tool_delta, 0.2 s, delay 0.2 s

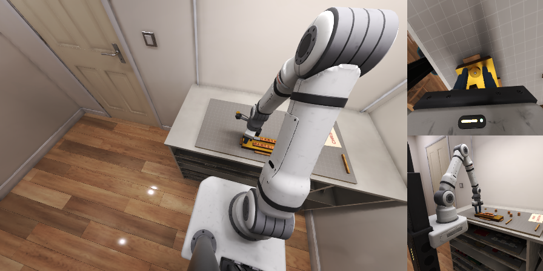R 248 671 402, 0 100 0, 48 0 88, 33. Base. Camera 1574, 0 84 54, 100 0 0

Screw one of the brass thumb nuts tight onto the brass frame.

R500500501500500424467
